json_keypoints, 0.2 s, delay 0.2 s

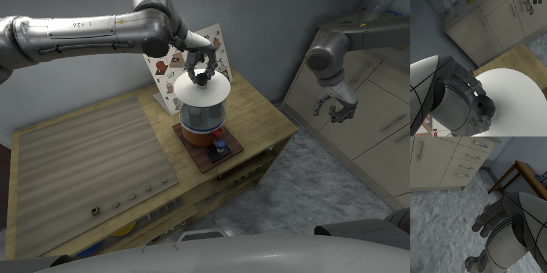R 490 -465 205, 0 0 -100, -51 -86 0, 42, tips 14 22 134, 26 79 135, 7 80 135, -11 44 71. L 594 -42 315, -1 1 -100, -52 86 2, 28, tips 15 -29 133, 25 -74 135, 6 -73 134, -11 -44 68. Base. Head -6 56. Camera 128 -8 668, 56 -6 -83, -10 -100 0
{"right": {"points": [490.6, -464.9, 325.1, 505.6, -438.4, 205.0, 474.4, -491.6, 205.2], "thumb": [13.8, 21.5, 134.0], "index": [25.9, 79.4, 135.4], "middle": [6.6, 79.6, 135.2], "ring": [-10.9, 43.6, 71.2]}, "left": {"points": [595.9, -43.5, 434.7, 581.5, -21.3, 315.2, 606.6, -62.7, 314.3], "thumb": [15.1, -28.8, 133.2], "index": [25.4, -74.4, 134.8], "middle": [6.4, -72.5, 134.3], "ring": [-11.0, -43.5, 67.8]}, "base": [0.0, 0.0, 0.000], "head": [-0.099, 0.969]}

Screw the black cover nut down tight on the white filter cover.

{"right": {"points": [490.6, -465.5, 324.8, 505.8, -438.9, 204.7, 474.4, -492.5, 204.9], "thumb": [14.3, 21.3, 134.0], "middle": [6.3, 79.9, 135.1], "ring": [-10.9, 43.6, 71.3]}, "left": {"points": [596.3, -45.9, 435.9, 599.4, -28.1, 316.1, 589.0, -60.1, 315.8], "thumb": [15.0, -32.5, 132.9], "index": [25.1, -70.8, 134.4], "middle": [6.5, -69.6, 134.0], "ring": [-11.0, -43.5, 65.6]}, "base": [0.0, 0.1, 0.000], "head": [-0.100, 0.967]}
